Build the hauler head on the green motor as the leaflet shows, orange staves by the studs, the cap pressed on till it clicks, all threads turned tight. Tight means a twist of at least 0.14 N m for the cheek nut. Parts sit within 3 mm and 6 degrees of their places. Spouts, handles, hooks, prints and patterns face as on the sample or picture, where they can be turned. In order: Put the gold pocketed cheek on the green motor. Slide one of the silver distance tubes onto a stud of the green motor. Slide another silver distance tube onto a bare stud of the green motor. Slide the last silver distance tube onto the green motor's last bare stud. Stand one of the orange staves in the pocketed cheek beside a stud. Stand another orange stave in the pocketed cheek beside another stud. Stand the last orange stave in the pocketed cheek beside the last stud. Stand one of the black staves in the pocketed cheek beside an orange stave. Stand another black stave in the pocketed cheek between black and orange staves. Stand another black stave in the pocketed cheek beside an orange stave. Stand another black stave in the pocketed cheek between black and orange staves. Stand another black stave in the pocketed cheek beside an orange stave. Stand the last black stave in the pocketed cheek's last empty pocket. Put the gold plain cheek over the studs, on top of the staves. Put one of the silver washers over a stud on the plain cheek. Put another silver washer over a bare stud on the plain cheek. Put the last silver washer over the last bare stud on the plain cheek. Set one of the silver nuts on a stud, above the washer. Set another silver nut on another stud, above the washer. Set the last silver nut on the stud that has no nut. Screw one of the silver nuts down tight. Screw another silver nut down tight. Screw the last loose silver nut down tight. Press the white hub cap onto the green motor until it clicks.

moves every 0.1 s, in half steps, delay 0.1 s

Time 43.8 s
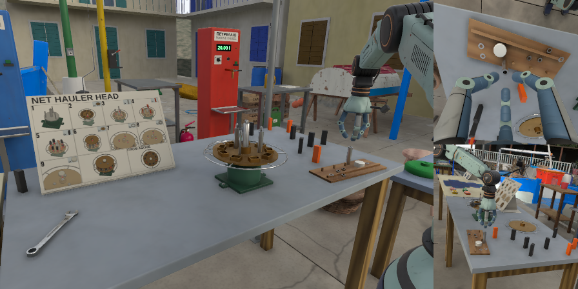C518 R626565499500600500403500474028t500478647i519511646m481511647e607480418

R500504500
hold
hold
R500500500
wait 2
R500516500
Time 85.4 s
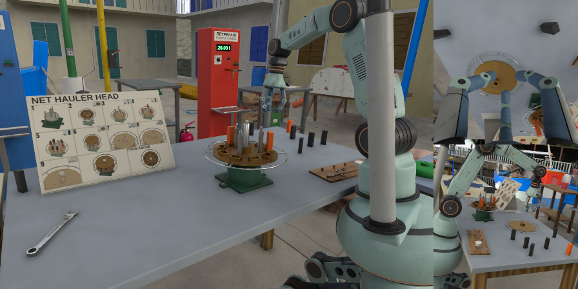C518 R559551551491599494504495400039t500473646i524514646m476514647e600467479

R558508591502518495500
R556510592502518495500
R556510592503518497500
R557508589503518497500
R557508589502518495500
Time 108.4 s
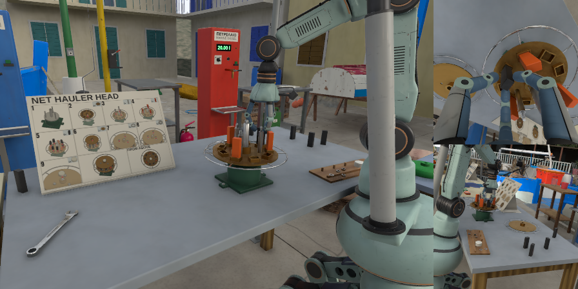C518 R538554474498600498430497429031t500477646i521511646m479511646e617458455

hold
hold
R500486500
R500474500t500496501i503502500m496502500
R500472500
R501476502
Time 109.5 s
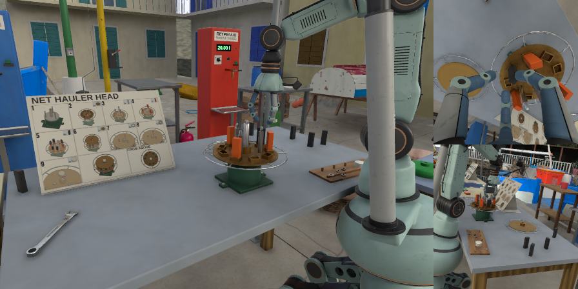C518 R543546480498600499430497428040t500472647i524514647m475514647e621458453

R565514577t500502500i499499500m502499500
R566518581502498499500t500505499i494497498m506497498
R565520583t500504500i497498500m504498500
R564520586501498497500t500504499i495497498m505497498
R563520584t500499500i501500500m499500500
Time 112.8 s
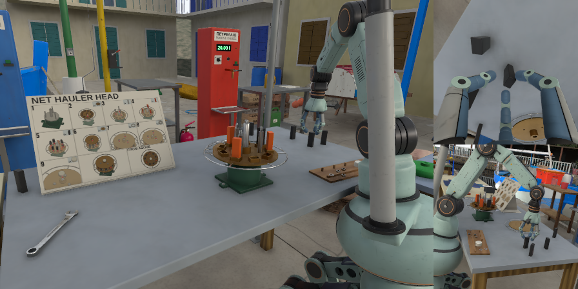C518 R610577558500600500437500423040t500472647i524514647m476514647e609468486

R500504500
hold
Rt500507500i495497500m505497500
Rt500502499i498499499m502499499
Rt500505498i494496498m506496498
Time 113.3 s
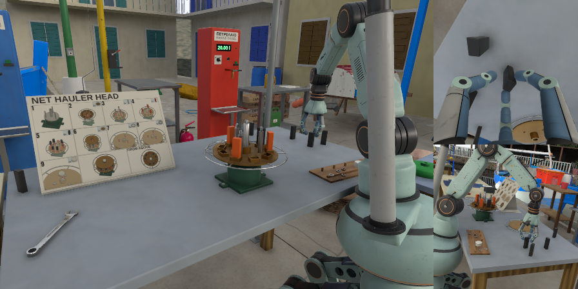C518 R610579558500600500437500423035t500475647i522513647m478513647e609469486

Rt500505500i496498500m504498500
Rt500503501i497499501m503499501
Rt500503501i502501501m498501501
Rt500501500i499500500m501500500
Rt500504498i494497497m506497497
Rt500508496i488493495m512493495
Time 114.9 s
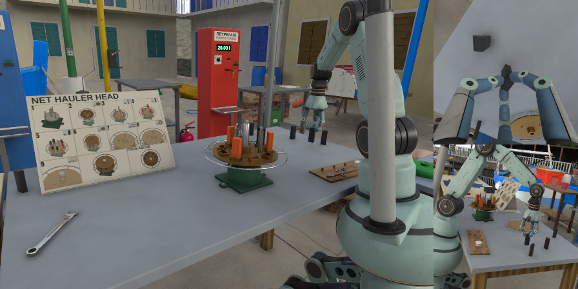C518 R610572557500600500439500421017t500488643i518506645m482506645e609467483

R452444459500488500500
R437452444498488501500
R427464435498486501500
R425472434498486501500
R423476430498486501500
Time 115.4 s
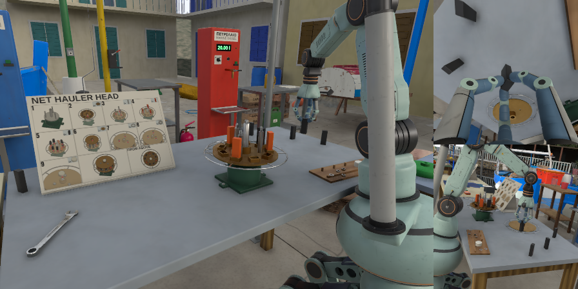C518 R594560543500600500448500414017t500488643i518506645m482506645e608462468

R423478430498486501500
R423476430498486501500
R422476433498488501500
R421478431498488501500
R424478432498486501500
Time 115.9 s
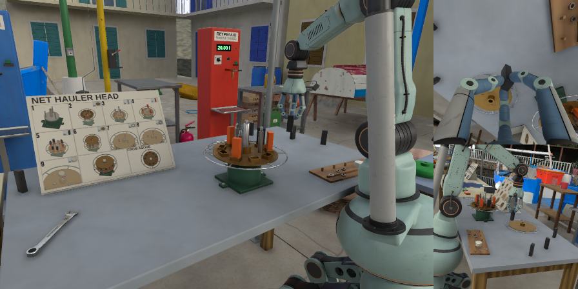C518 R573553524501600500460500409017t500488643i517506645m482506645e611459455

R424478432498486501500
R421478431499486503500t500501500
R421478431499486503500
R420478429498486501500
R421478431496488502500
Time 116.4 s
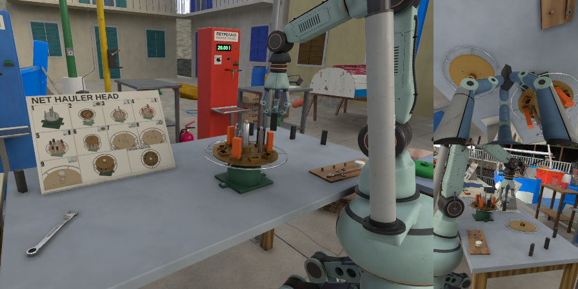C518 R553547505500600500472500404017t500488643i517506645m482506645e616458452

R421478431496488502500i488498495
R421480431498486501500
R425488436499486503500m512498495
R434498441499488503500
R452510457498492501500
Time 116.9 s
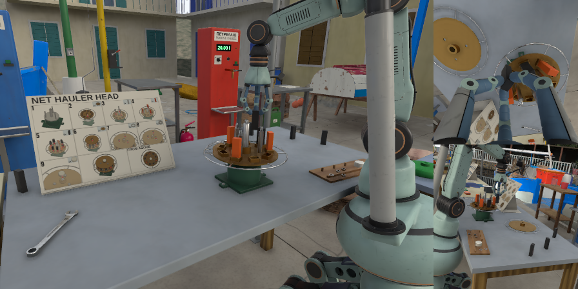C518 R533542486500600500484500401017t500488643i517506645m482506645e612459457

R470520476498494501500
R484524487
R492524490498496501500
R496520495
R497516499
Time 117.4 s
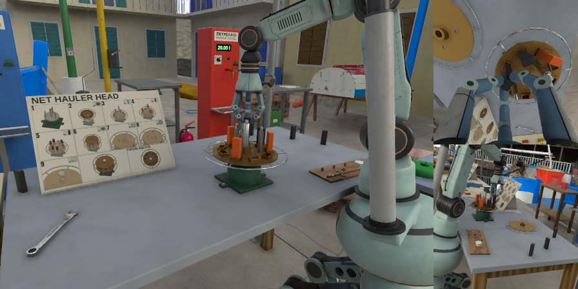C518 R526547480500600499489499401017t500488643i517506645m482506645e606460459

hold
R500504500
hold
hold
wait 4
R500504500498500501500
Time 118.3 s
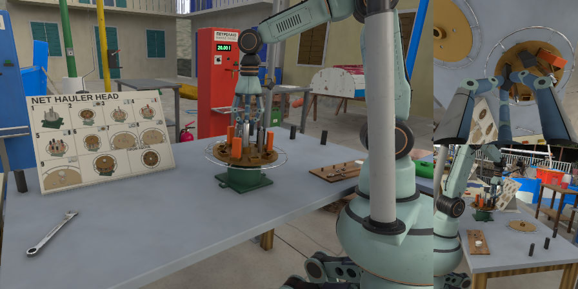C518 R526549480500600499489499401017t500488643i517506645m482506645e605460459

R500506500
R501506502
R501506502498500501500
R500508500
R499510498
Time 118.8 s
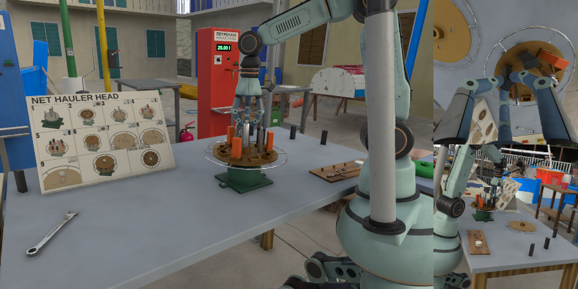C518 R526551481499600497489497401017t500488643i517506645m482506645e605460459

R499512498
R502510499
R502510499
R500508500i494499498m506499498
Rt500499500i499500500m500500501
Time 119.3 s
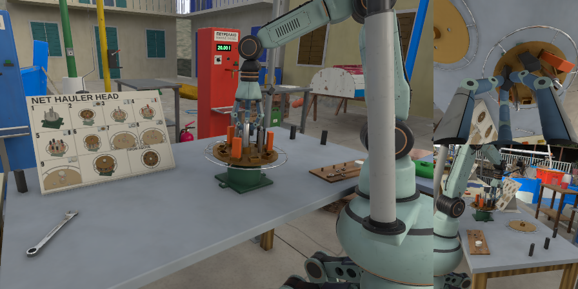C518 R526554480499600497489497401017t500488643i518506645m482506645e604461459

Rt500498500i502501500m498501500
Rt500496500i503502500m497502500
Rt500497500
hold
Rt500496501i500501500m500501500
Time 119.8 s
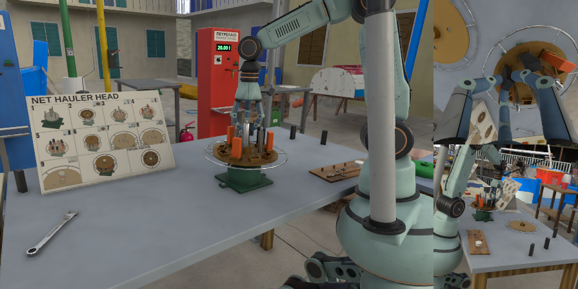C518 R526554480499600497489497401025t500484643i521508646m479508646e604461459

Rt500494503i500502501m501502501
Rt500494503i500503501m501503501
Rt500495502
hold
R500492500i500501500m500501500
R500478500
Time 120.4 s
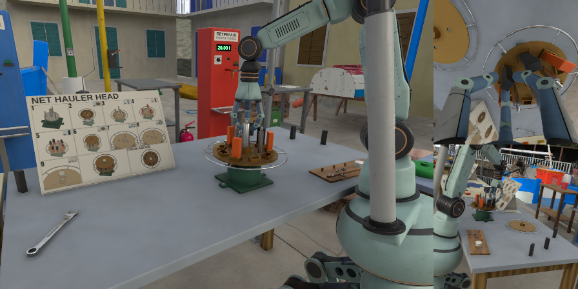C518 R526554480499600497489497401031t500477646i520511646m480511647e604461459

R500472500t500496500i504503500m496503500
R501474502
R500478506t500496500
R503482512500502500500
R505486533500506500500m499500500
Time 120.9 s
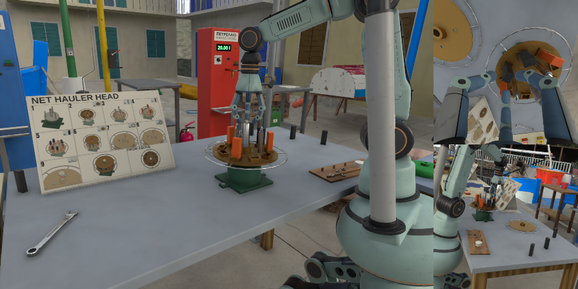C518 R527547481499600497489497401039t500472646i524514646m476514647e606460459

R510486565502508499500
R516492591502510499500
R517500603500510500500
R519506607502510499500
R520508609502512499500
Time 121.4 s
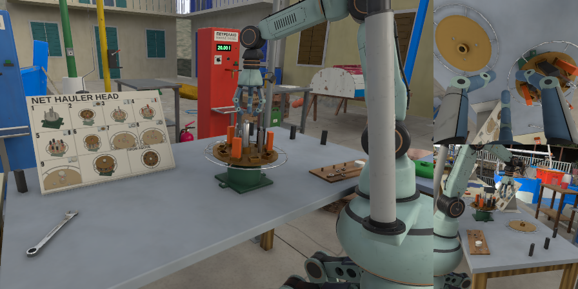C518 R530545503499600497481497402040t500472646i524514646m476514647e603461461

R520506609502512499500
R520506611502512499500
R520508609503512501500
R520508609504512500500
R518508610504512498500
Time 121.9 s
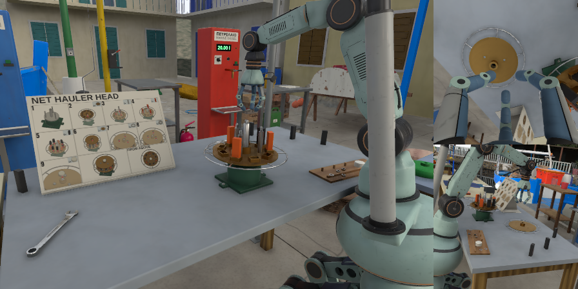C518 R535547533499600498470497405040t500472646i524514646m476514647e595466472

R518508610502512499500
R518508610502510499500
R520506611502512499500
R519508607502512499500
R520508609502512499500
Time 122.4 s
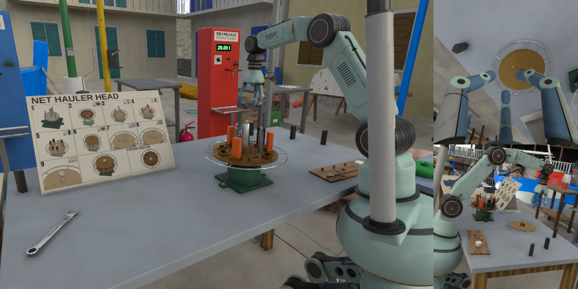C518 R540548563499600498459498409040t500472646i524514646m476514647e588477490

R519512607503512501500
R517520608503512501500
R517532597502510499500
R517548582502510499500
R511558558502510499500
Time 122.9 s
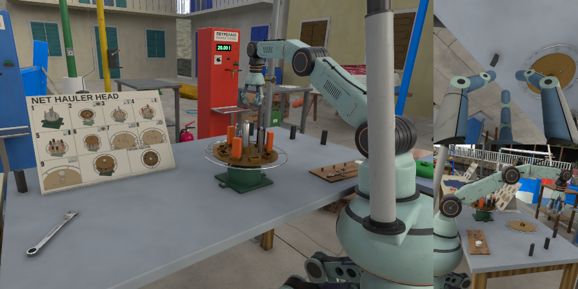C518 R545554591500600499450499413040t500472646i524514646m476514647e585501514

R507560536502508499500
R503552523502506499500
R499536513
R498520505503502501500
R498508501
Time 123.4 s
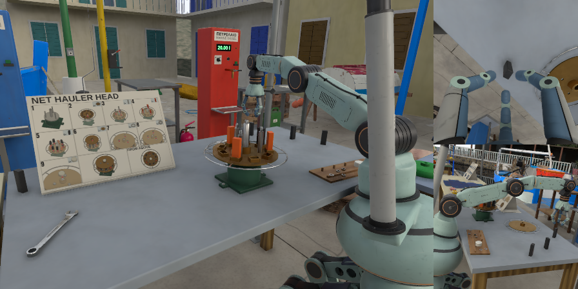C518 R546567599500600500445500417040t500472646i524514646m476514647e584518522

R498500501
hold
hold
hold
R498516501
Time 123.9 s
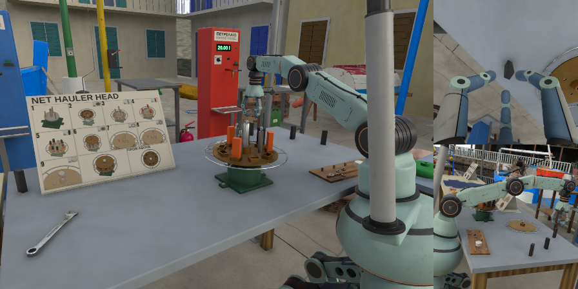C518 R546568600500600501445500417040t500472646i524514646m476514647e584516522

R496532502500498500500
R496540502
R498540501
R498532501
R498522501
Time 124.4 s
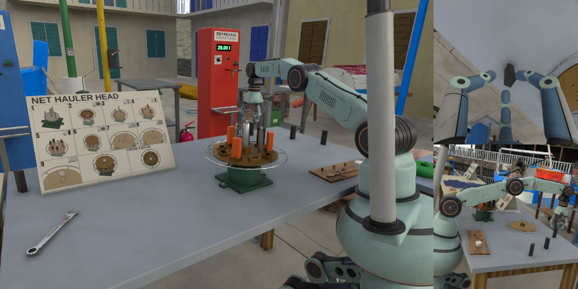C518 R545577600500600501445500416040t500472646i524514646m476514647e584516522

R500512500
hold
hold
Rt500506500i495497500m505497500
Rt500503500i499499500m502499500
Rt500504499i494497498m507496498
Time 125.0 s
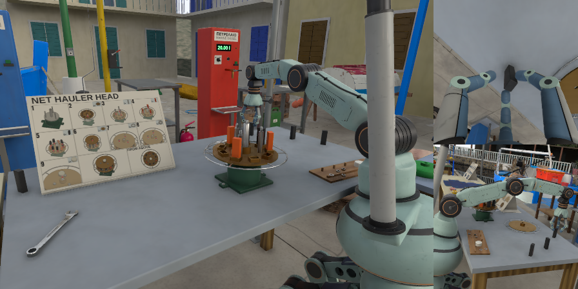C518 R545579600500600501445500416039t500473646i524514646m476514647e584516522

Rt500505500i496498500m505497500
Rt500504500m504498500
Rt500504501i500500501m500500501
Rt500499500i499500500m501500500
Rt500503499i495497498m506497498
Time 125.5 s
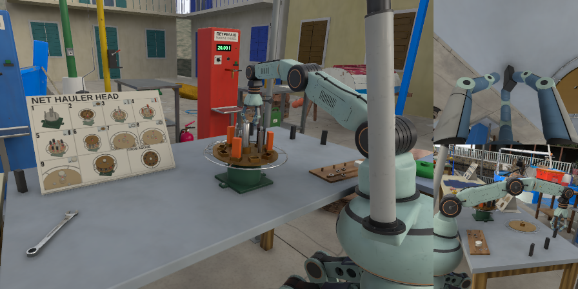C518 R545579600500600501445500416027t500480646i520511647m482510647e584516522

Rt500506497i490494495m510494495
Rt500509496i487493494m513493494
Rt500506497
Ri489497495m511497495
hold
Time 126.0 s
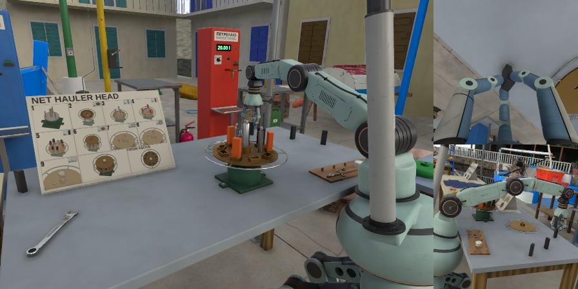C518 R545579600500600501445500416017t500488643i518507645m483505645e584516522

hold
hold
hold
R500490500
R500480500
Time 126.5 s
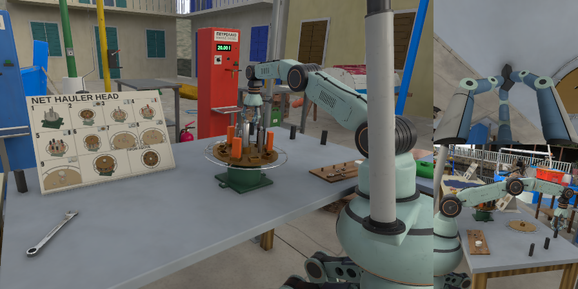C518 R545579600500600501445500416017t500488643i518506645m483505645e584516522

R501478497500502500500
R500478489500506500500
R497468467500512500500
R496452439500520500500
R497448416500526500500
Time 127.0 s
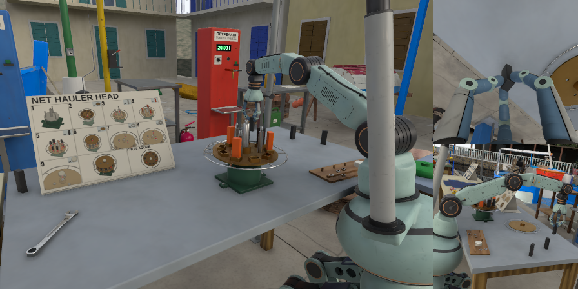C518 R545571595499600501440500420017t500488643i518506645m483505645e584510519

R497454406498526501500
R495456400498526501500
R497458399498528501500
R496456398498528501500
R496456398497528499500
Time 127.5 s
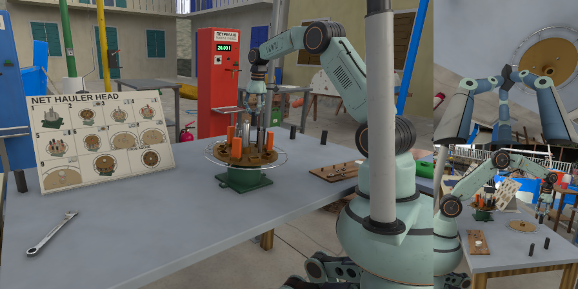C518 R544559568498600501421499439017t500488643i518506645m483505645e588482497

R494458398497528499500
R494458398498528501500
R497458399498528501500
R497456399497528499500
R495458400497528499500
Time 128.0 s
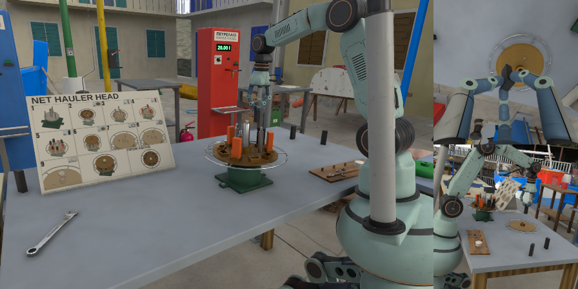C518 R544547540498600502408499462017t500488643i518506645m483505645e596467475

R494456398497528499500
R494456398498528501500
R495458400498528501500
R494458398498528501500
R492458399497526499500
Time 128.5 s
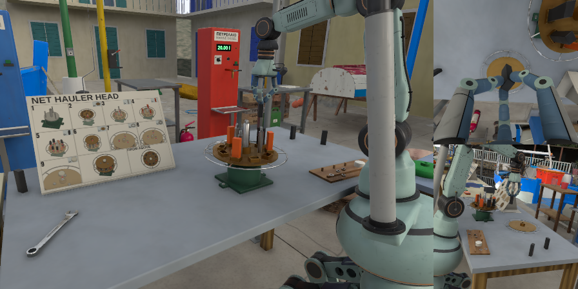C518 R543536512498600502401498488017t500488643i518506645m483505645e609460458

R493458396497528499500
R494462398498528501500
R495468396498528501500
R494472392498528501500
R491482391498528501500
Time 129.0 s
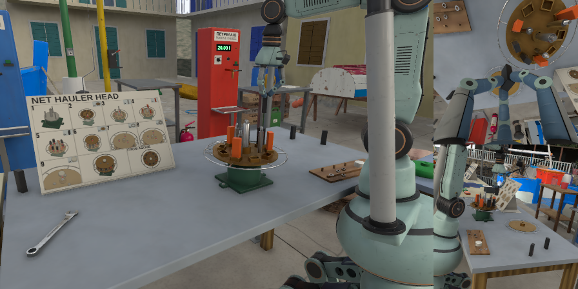C518 R542526483497600503401497515017t500488643i518506645m483505645e623458452

R491494391498528501500
R494516392497528499500
R496538402497528499500
R495562422498526501500
R497580441498526501500
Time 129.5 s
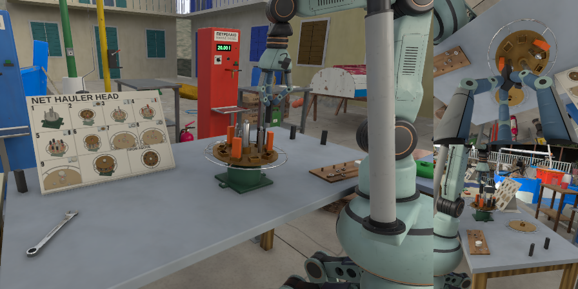C518 R541530455498600503409496541017t500488643i518506645m483505645e628459458

R498578464498522501500
R497566484498518501500
R500548494498512501500
R499530498498508501500
R500514500
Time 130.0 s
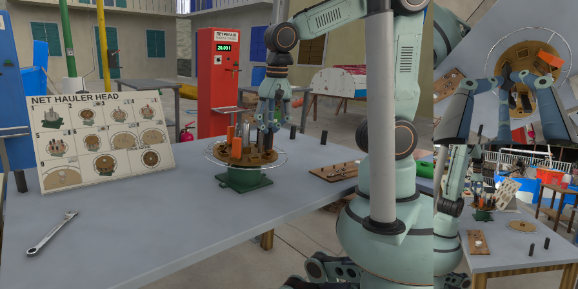C518 R541548448498600503417497556017t500488643i518506645m483505645e623459459

R500506500
hold
hold
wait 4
R500504500
R499506498502500499500
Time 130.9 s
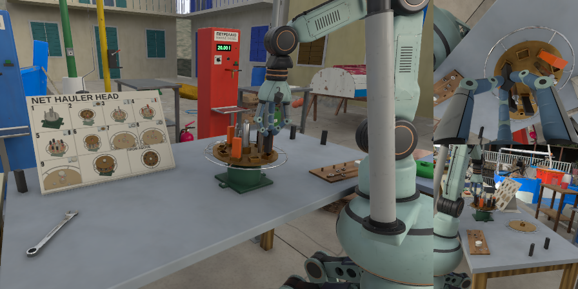C518 R541549448498600502418497557017t500488643i518506645m483505645e623459459

R499506498
R500506500502498499500
R500508500
R500510500
R500510500
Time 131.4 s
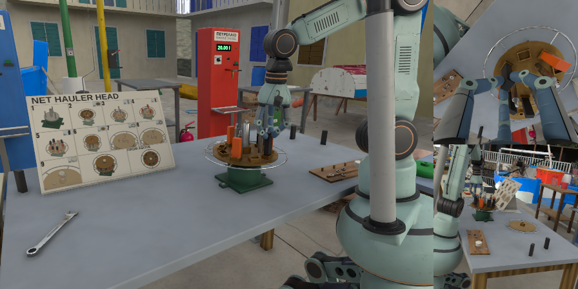C518 R541552448498600504417496556017t500488643i518506645m483505645e622459459

R500510500
R500510500
R500508500i494499498m506499498
Ri499500500m501500500
Rt500498500i502501500m498501500
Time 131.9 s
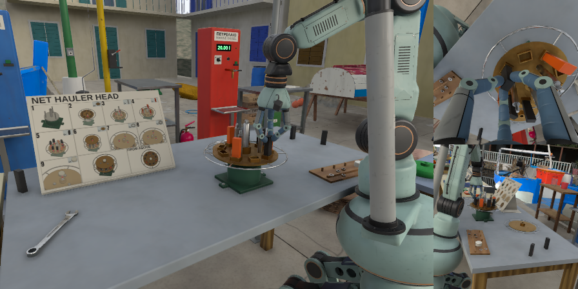C518 R541554448498600504417496556017t500488643i519506645m483505645e621459459

Rt500497500i502501500m498502500
hold
hold
Ri499500500
hold
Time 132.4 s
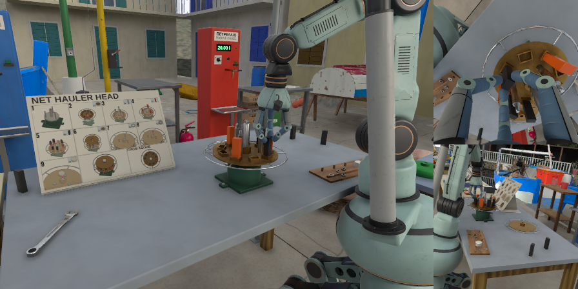C518 R541554448498600504417496556022t500485643i521508645m481507645e621459459

hold
hold
hold
R500486500
R500470500t500494501i503502500m496503500
R500450504500502500500t500491503i504504501m496505501
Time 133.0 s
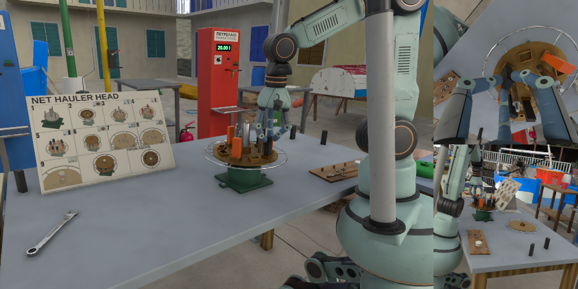C518 R541553448498600504417496556022t500485643i520507645m481507646e621459459

R502436510500504500500t500490503i504505501m496506501
R502430525500504500500i502504501
R504432546500504500500t500496501
R509446572500506500500i501502500m499502500
R513464592500506500500t500498501
